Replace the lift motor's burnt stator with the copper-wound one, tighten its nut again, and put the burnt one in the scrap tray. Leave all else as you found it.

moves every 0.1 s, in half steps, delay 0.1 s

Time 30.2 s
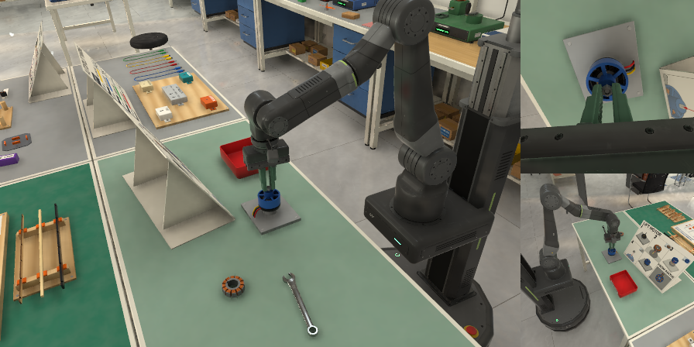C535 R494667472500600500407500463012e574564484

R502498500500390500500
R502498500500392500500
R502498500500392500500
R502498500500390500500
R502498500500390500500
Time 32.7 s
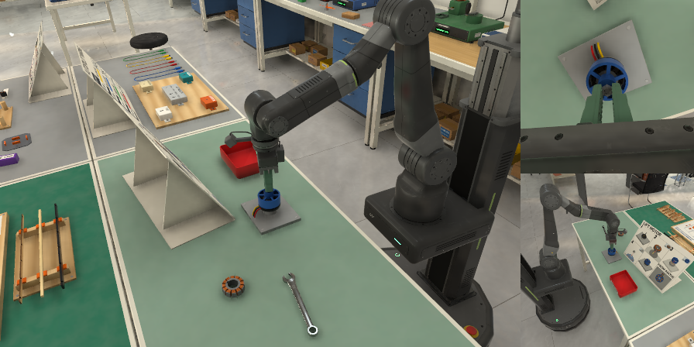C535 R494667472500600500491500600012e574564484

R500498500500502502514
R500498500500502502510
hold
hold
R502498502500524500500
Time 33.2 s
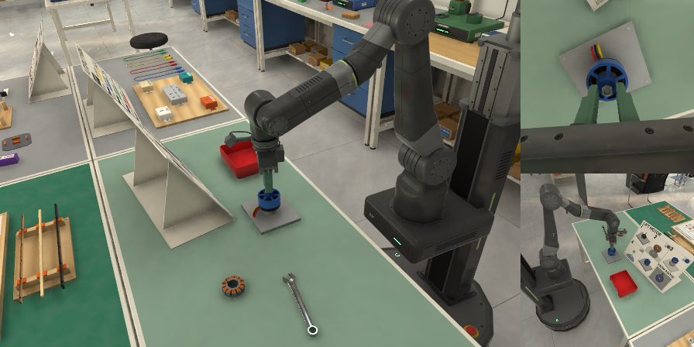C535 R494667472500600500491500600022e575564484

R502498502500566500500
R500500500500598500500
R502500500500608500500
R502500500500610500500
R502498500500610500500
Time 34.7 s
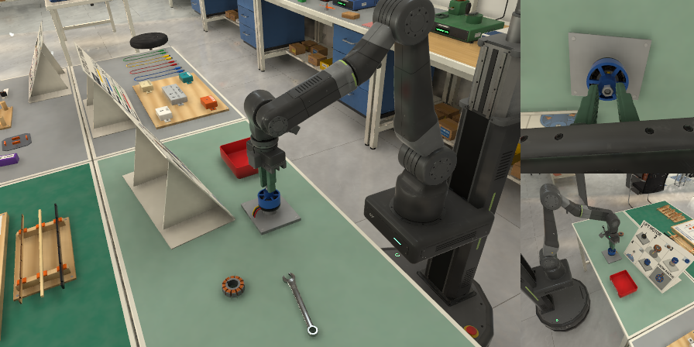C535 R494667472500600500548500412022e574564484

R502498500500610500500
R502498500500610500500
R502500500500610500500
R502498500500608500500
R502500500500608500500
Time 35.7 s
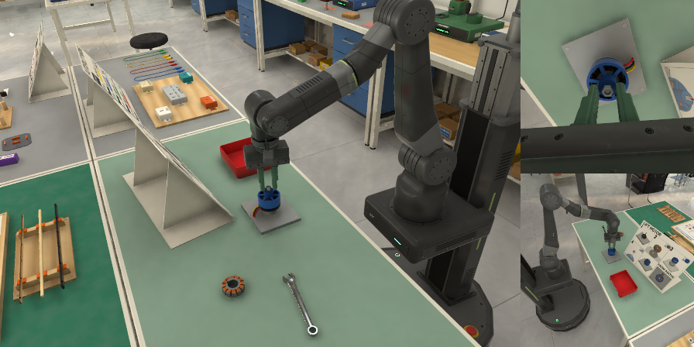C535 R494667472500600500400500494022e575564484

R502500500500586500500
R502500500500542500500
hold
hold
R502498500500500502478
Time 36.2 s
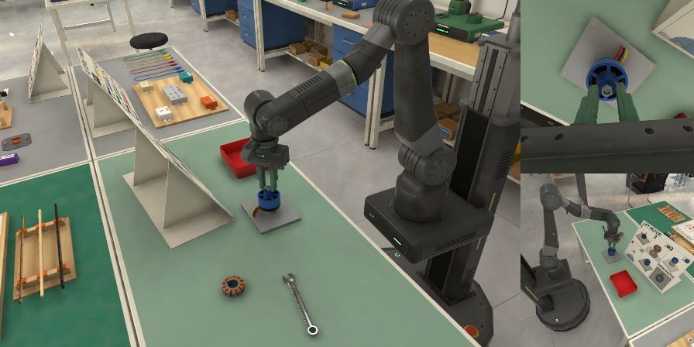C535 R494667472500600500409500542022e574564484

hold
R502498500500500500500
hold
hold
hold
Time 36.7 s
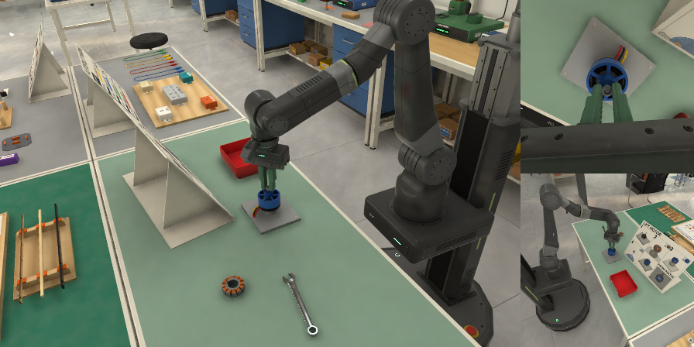C535 R494667472500600500409500542012e575564484

R500500500500492500500
R500500500500456500500
R500500500500416500500
R502500500500394500500
R502500500500390500500
R502500500500390500500
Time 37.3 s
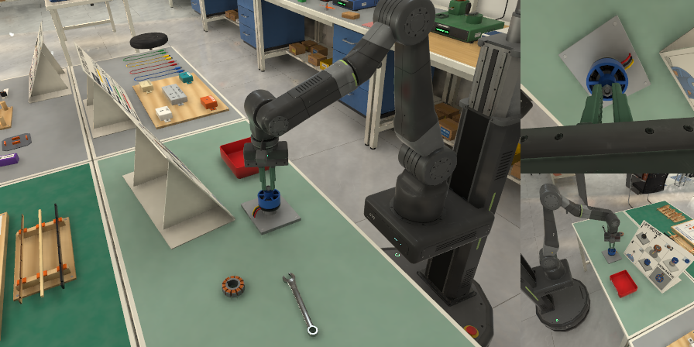C535 R494667472500600500400500492012e575564484

R502500500500392500500
R502500500500392500500
R502500500500392500500
R502500500500390500500
R502500500500390500500
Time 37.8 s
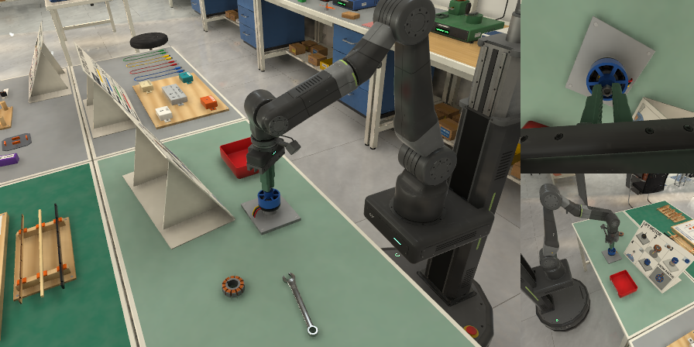C535 R494667472500600500453500412012e575564484

R502500500500390500500
R502500500500392500500
R502500502500392500500
R502500502500390500500
R502500502500390500500
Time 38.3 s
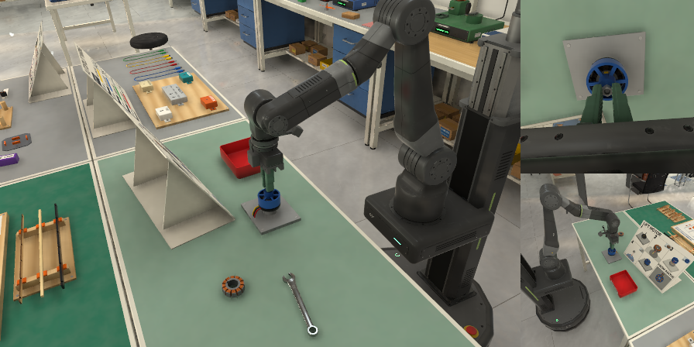C535 R494667472500600500550500413012e575564484

R502500502500392500500
R502500502500392500500
R502500502502390500500
R502500502502390502500
R502500502500390502500
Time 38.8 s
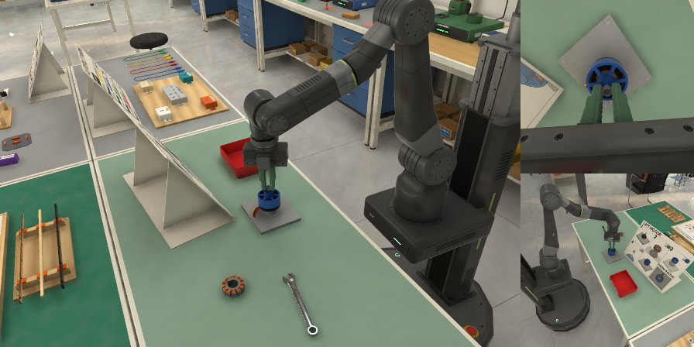C535 R494667472501600500600499496012e574564484

R502498502500392500500
R502498502500392500500
R500496502500390500500
R500496502500390500500
R500496502500392502500
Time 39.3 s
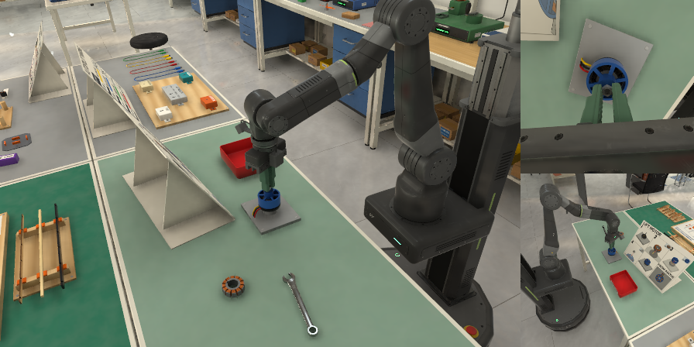C535 R494666472500600500557500582012e575564484

R502496500500398502500
R502496500500434500500
hold
hold
hold
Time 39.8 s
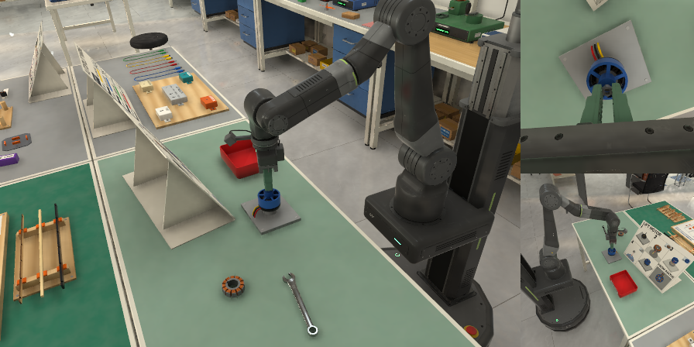C535 R494666472500600500492500600012e575564484

R504478506500504500500
R508462514500508500500
R516474532500512502500
R524502550500516500500
R530532568500520500500
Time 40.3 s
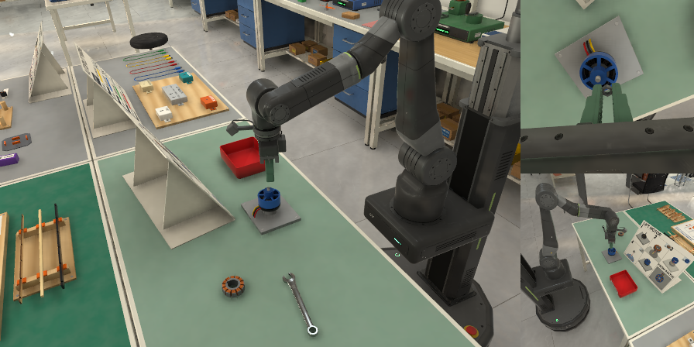C535 R496661477500600500499500600012e578563486

R536552576502522500500
R538562578502524500500
R538562578500524500500
R534560574500522500500
R530558564502520500500
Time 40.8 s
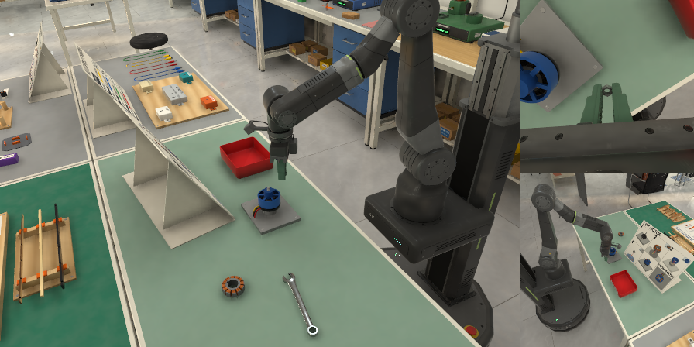C535 R505676497500600499520500598012e580562492

R522554544502516500500
R514546524502512500500
R506530510
R502516502500502502500
R502506500
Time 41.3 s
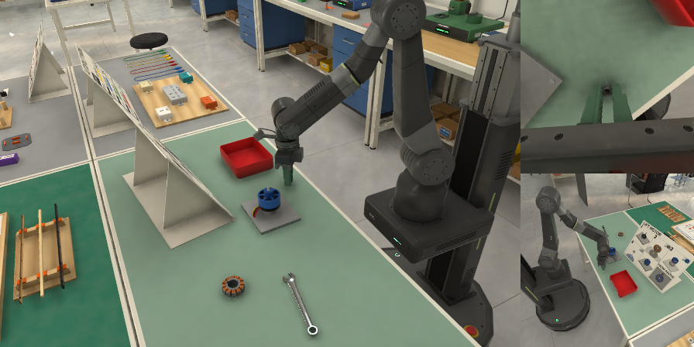C535 R509688505500600500530499595012e574564494

R502502500
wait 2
R500500500500500500540
R500500500500500500540
R502500500500500500540
R502500500500500500540
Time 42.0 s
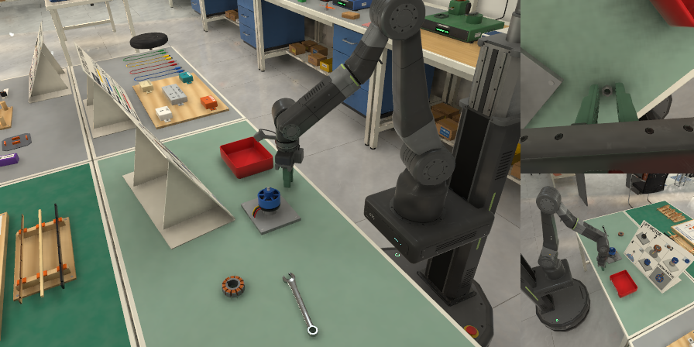C535 R509688505500600500530500595032e573564494

R502498500500500500534
hold
hold
hold
R500486498500498502500
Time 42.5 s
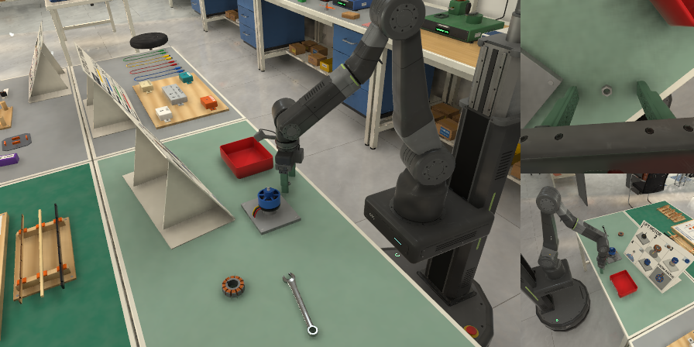C535 R509688505500600500530500595076e573564494

R500462498502496506500
R496438490504490510500
R490422474504484516500
R480420454504480520500
R470430438504478522500
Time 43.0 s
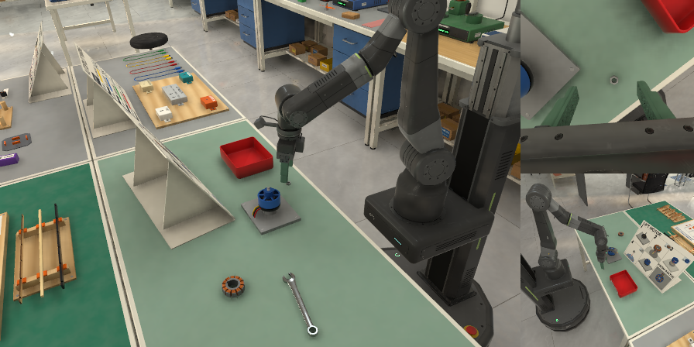C535 R507674502491600502522500598076e584561494

R462442424504478522500
R460452416502478522500
R462464418500478520500
R462476422500480520500
R468502434498482518500
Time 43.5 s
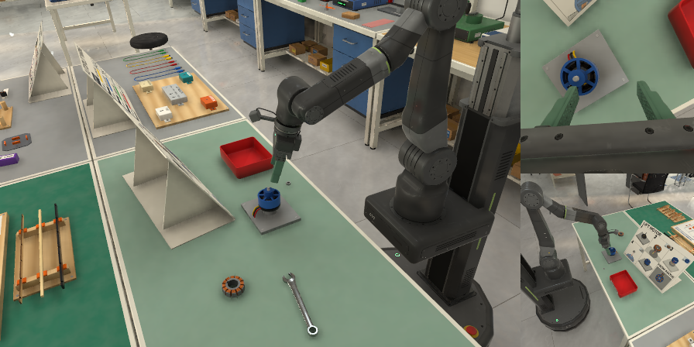C535 R497661481471596501502499600076e594560492

R478532452498484516500
R488556474498486514500
R494562488498490512500
R500556496
R502542500
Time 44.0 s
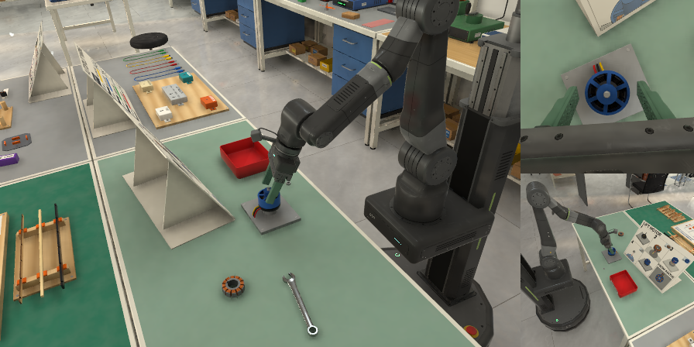C535 R493672472460591496490500599076e588561488

R502526502
hold
hold
R502500500
hold
R500500500500500500460
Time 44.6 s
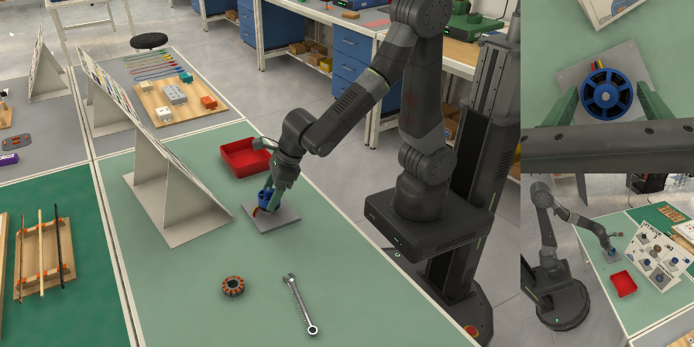C535 R493677472459591496490500599076e584562486

R500498500500500500460
R500498500500500500460
hold
R502500502500500500460
R502500502500500500490
R502488500500500500490
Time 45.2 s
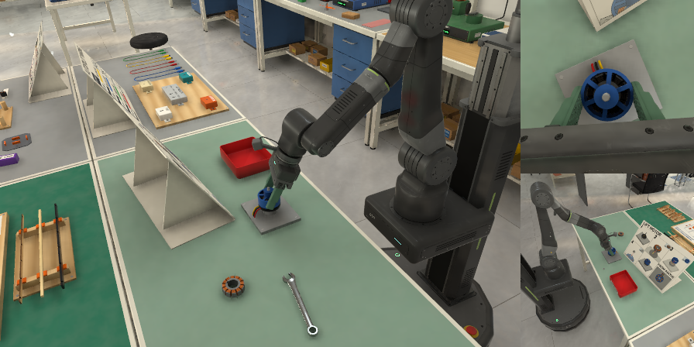C535 R493677472459591496490500599061e584562486

R502468500500500500490
R502450500500498502500
R502440500500496500500
R506438492500494500500
R514440480500490500500
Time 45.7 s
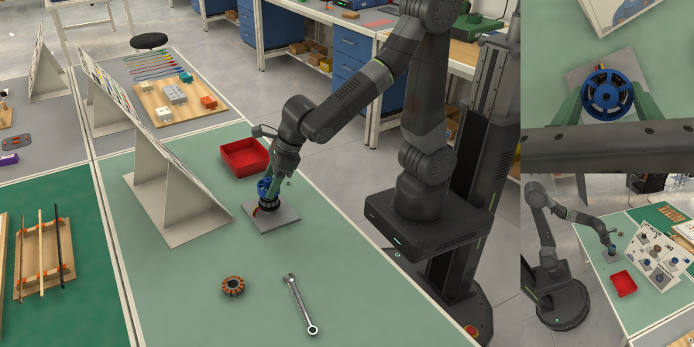C535 R493666472459591495488500599061e590560489

R524460462500488500500
R534490444500486500500
R544520430500484500500
R548538424500484500500
R550550424500484500500
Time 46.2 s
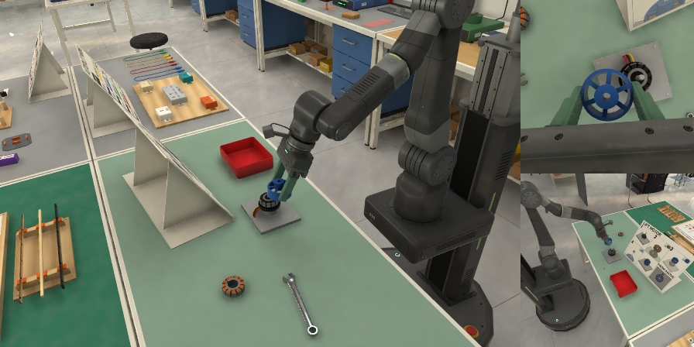C535 R501663458460591491476499597061e597559490

R548556426498482500500
R542562436498482500500
R532570450498484498500
R522570468498486498500
R512558484500490500500
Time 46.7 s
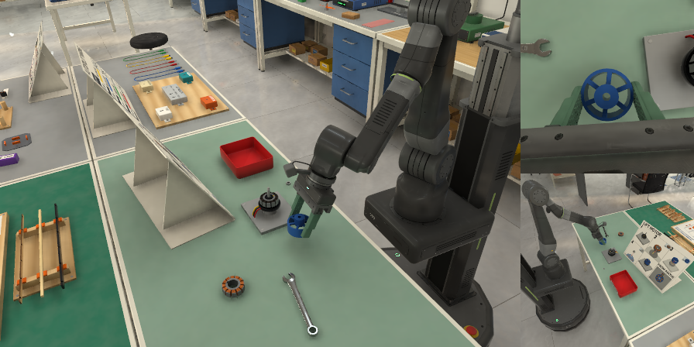C535 R512679442462591485462500592061e592560483

R506540496500494500500
R502524500
R500510500
hold
hold
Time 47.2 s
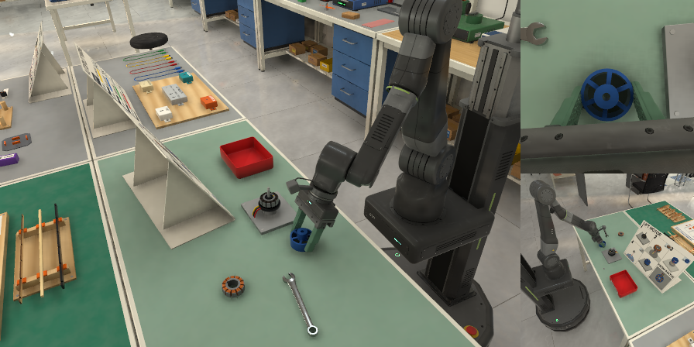C535 R513687440463591483458500591061e586562477

R500500502500500500514
R500500502500500500511
hold
hold
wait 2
R502496500
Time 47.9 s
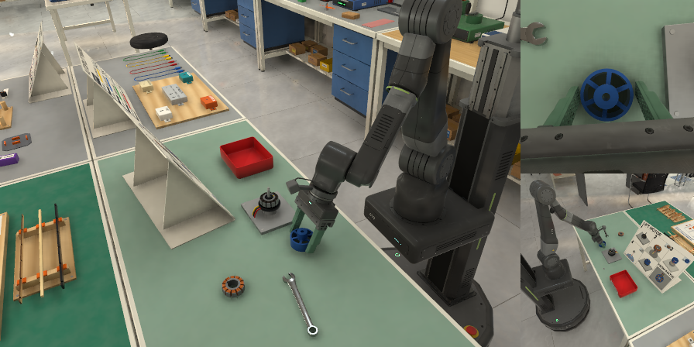C535 R513687440463591483458500591072e586563477

R502478500
R500456502500502500500
R494434512500508502500
R486424526500512500500
R472426546500516500500
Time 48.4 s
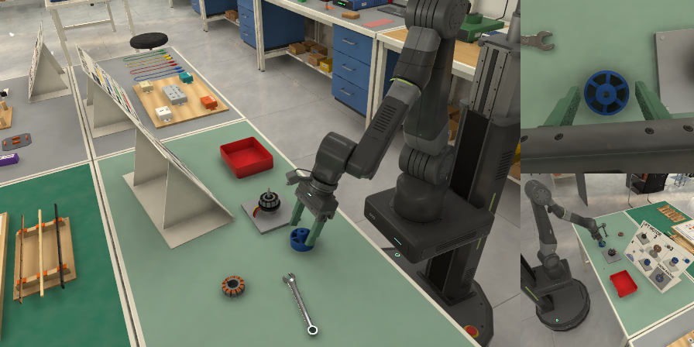C535 R512679441462591484460500592072e592561482

R460438564500518500500
R454450578500520500500
R450460582500518500500
R450472582500518500500
R454486576502518500500
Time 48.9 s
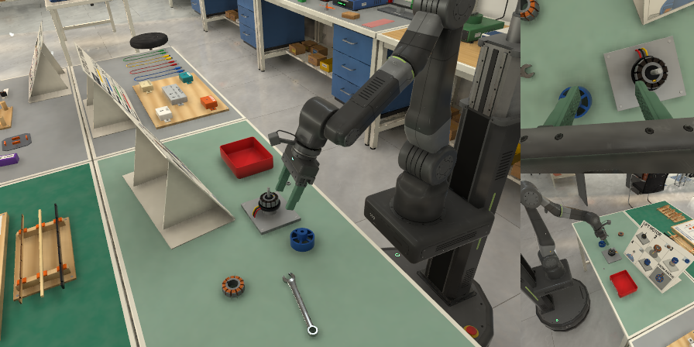C535 R502663458460591489475500597072e597559490

R464514560502516500500
R474542542502514500500
R486558524502510502500
R496562510500506502500
R500550502
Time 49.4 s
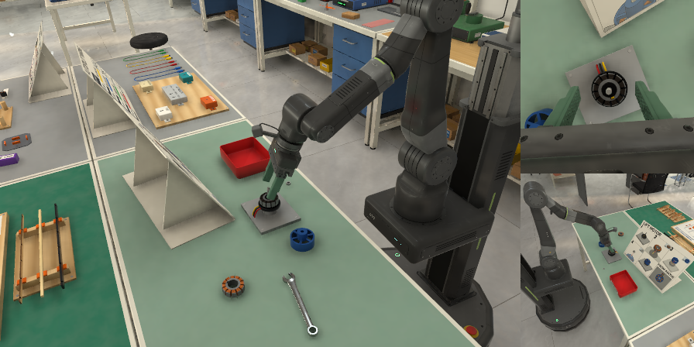C535 R493669472460591495488500599072e590560489

R500536500500502500500
R502518500
hold
hold
R500500500
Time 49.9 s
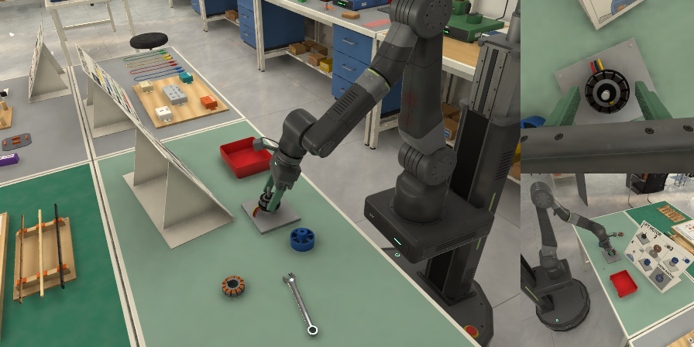C535 R493677472459591496490500599072e584562486

R500500500500500500460
R500500500500500500460
R502498500500500500460
hold
R502498500500500500460
